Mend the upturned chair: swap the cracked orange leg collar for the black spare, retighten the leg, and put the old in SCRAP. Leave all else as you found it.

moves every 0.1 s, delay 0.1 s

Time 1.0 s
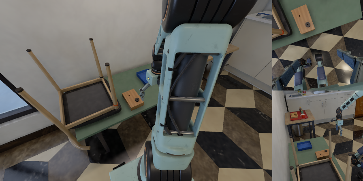C547 R523632365500600501592500540138e518507297

hold
B504497500
B513490500
B524482500
B531477500
B531477500
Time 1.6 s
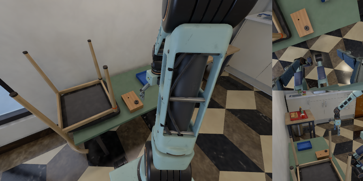C547 R523632365500600501592500540138e518507297

B524482500
B512491500
hold
hold
hold
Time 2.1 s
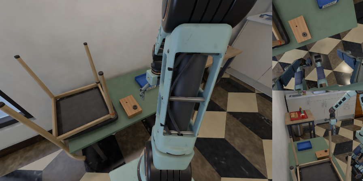C547 R523632365500600501592500540138e518507297

hold
hold
R492491501500504500492
R483480503500509500479
R474471504500513500500
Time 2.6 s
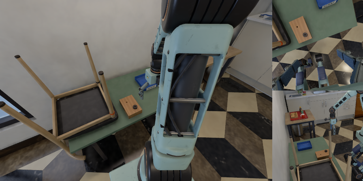C547 R520628366500600501594500534130e517506295

R469466505499516500474
R467464505499517500500
R466463504500517500485
R466464503500517500500
R467464502499517500500
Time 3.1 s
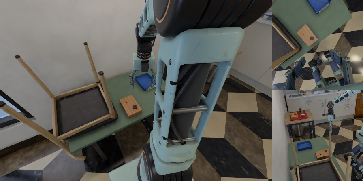C547 R502608368500600501600500503090e514504288

R467464501499517500500
R466464500500516500500
R465464498500516500500
R466464497500517501500
R465464496500517501500
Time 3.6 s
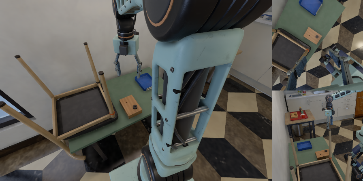C547 R483588367500600500596500472090e511504285

R464466495500517500500
R462471493500518500500
R461478493500517500500
R461486493500516500500
R463493493500514500500
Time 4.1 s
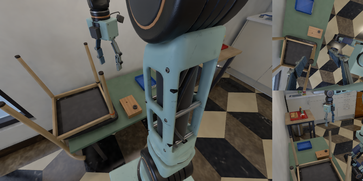C547 R462574364501600500582500443090e507505288

R472497494500510501500
R482500496500506501500
R491501498500503501500
hold
hold
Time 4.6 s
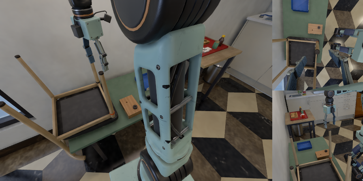C547 R453573362500600500575500434090e504506290

R501500500500500500500
hold
R500500500
R500501500500501500497
R500510501500503500500
R500521502500507500476
R500530502500510500500
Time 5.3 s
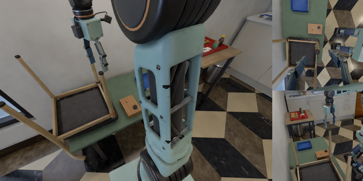C547 R454576362500600500573500431086e504506290

R500533501500511500466
R500534500500511500500
R500531500500510500484
R501523500501508500500
R501515499501505500500
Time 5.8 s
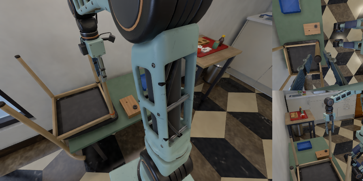C547 R454594362500600499558499418040e503506292

R500507499500503500500
hold
hold
R500499500500499500473
hold
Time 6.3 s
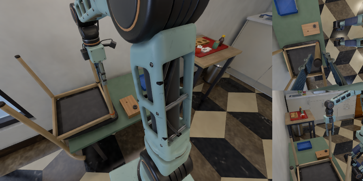C547 R454596362500600500555500416040e502506292

hold
hold
hold
hold
hold
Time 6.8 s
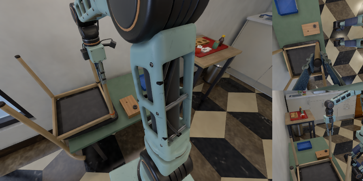C547 R454596362500600500555500417023e502506292

hold
R500500500500490501500
R500500500500477501500
R500500500500463500500
R500500500500452500500
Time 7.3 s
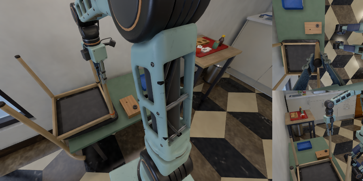C547 R454596362500600500579500438023e503506292

R500500500500448500500
R500500500500448501500
R500500501499448501500
R500500501499448500500
R500500501500447500500
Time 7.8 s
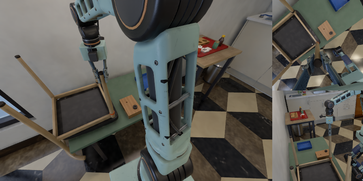C547 R454596362500600500595500531023e504507293

R499500500500448501500
R499500500500448501500
R499500500499447501500
R499500500499448501500
R499500500499448501500
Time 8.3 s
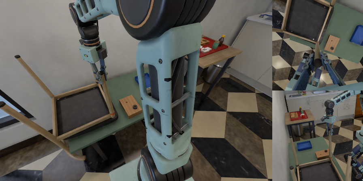C547 R454596362501600500526499597023e505506294

R499500500499448501500
R499500500499448500500
R499499500499448500500
R499499500498448500500
R499499500498448500500
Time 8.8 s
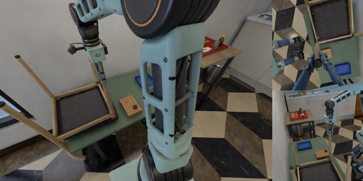C547 R454596362500600501434499575023e507506295

R499498500499447500500
R499498500499448500500
R499497500499450500500
R499497500499459500500e505501505
R500497500500470500500
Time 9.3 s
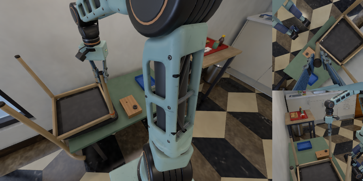C547 R454596362500600500400500493023e509507296

R500497500500484500500
hold
hold
R500500500
hold
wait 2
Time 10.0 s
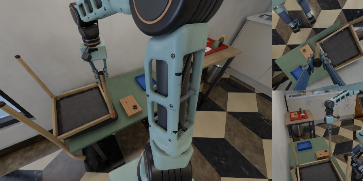C547 R454596362500600500402500479023e509507297

R500499500500514500511
R500498500500529500500
R500498499500542500500
R500499500500551500500
R500500500500555499500
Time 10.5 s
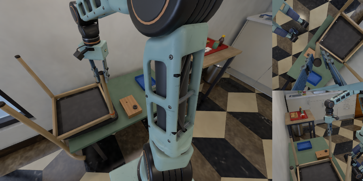C547 R454595362500600500407500537034e508507296

R500501500500555499500
R500501500501555500500
R500500500501556500500
R500500499500555500500
R500500500500555500500
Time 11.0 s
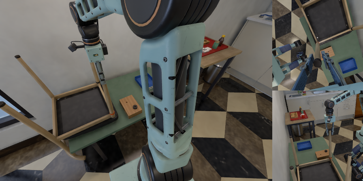C547 R454596362500600500486500599034e506506294

R500500500500555499500
R500500500500555499500
R500500500501555500500
R500500500501555500500
R500500500500555500500
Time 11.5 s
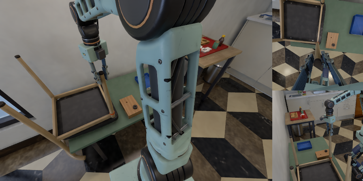C547 R454595362500600500578500562034e505506293

R500500500500555500500
R500500500500555500500
R500500500501555500500
R500500500501556499500
R500500499500556500500
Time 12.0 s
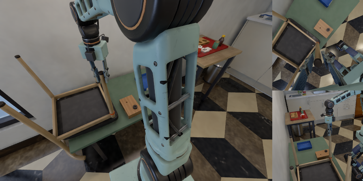C547 R454596362500600500593500464034e503506292

R500501500500555500500
R500500501500555500500
R499500500501556500500
R500500500501555500500
R500500500500555500500
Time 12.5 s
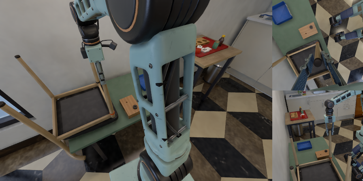C547 R454596362500600500515500401034e502506291

R500500500500553500500
R500500500500546499500
R500500500500533499480
R500501500500506500500
R500500500500479500500
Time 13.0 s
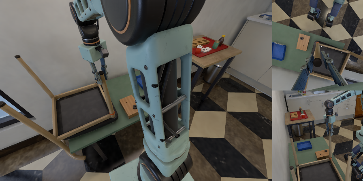C547 R454596362500600500452500412023e501506291

R500499500500459500500
R500499500500449500500
R500499500499445501500
R500499500499445501500
R500499500499444500500
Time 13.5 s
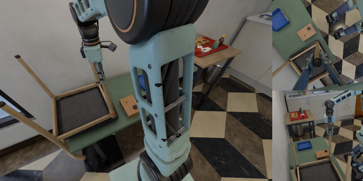C547 R454596362500600500540500409023e502506291

R500499500499445500500
R500499500499445500500
R500499501499445500500
R500499501499445500500
R500499501500445500500
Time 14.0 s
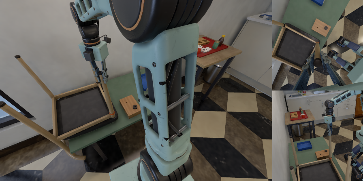C547 R454596362500600500599500489023e503506292

R500499501500445500500
R499499501500444500500
R499499501500445500500
R499499501499445500500
R499499501499444500500
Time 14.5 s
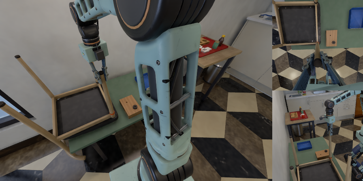C547 R454596362501600500559500580023e504506293

R499499500499445501500
R499499500499445501500
R499499500499444501500
R499499500499444501500e506501505
R499498500499445500500
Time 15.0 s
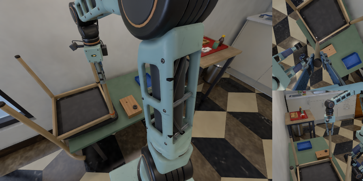C547 R454596362500600501460499592023e507506294

R499498500499445500500
R499497500499444500500
R499497500499445500500
R499496500499446500500
R499496499499454500500
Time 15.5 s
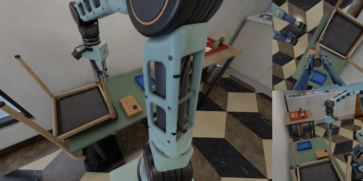C547 R454596362500600500401500513023e509507296

R499496499499465500500
R500496499500481500500
R500496499500493500500
hold
hold
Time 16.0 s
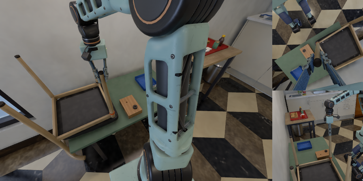C547 R454596362500600500402500479023e509507296

R500500499
hold
hold
hold
R500500500
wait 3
R500500500500502500511
R500498499500514500500
R500497499500528500500
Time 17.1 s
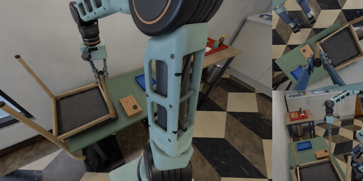C547 R454595362500600500402500483027e509507296

R500498500500542500500
R500499501500551499500
R500500500500555499500
R500500500501555500500
R500500500501555500500
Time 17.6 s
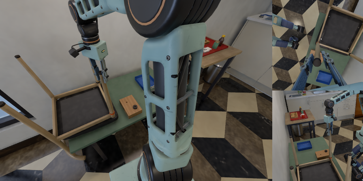C547 R454595362500600500423500564034e507507295

R500500500500555500500
R500501500500555500500
R500500500500555500500
R500500500500555499500
R500500500500555499500
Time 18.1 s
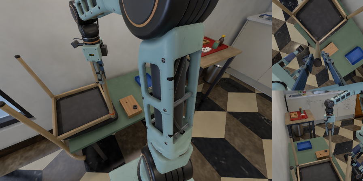C547 R454595362500600500517500599034e505506294

R500500500501555500500
R500500500501556500500
R500500500500555500500
R500501500500556500500
R500500500500555500500
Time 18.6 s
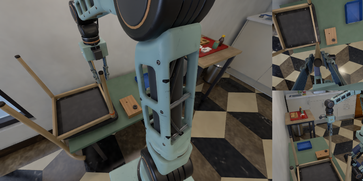C547 R454595362500600500594500535034e504506293

R500500499500555500500
R500500500500555499500
R500500500501556499500
R499501500501556500500
R500501500501555500500
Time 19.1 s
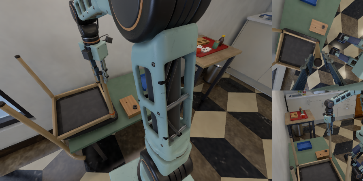C547 R454595362500600500577500437034e503506292

R501500500500555500500
R500500500500555500500
R500500500500555500500
R500500500500554499500
R500500500501545499500
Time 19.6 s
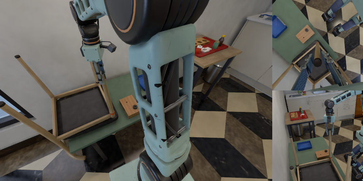C547 R454595362500600500484500401034e501506291

R500500500501533500480
R500500500500506500500
R500500500500479500500
R500500500500459500500
R500500500499449500500
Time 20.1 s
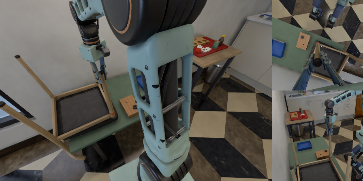C547 R454595362500600500470500405023e501506291

R500500500499445500500
R500500500499445501500
R500500500499445501500
R499500500499445500500
R499500500499445500500
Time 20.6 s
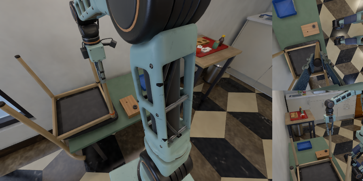C547 R454595362500600500566500425022e502506292

R500500500499444500500
R500500500499445500500
R500500500499444500500
R500500500499445500500
R500500500500445500500
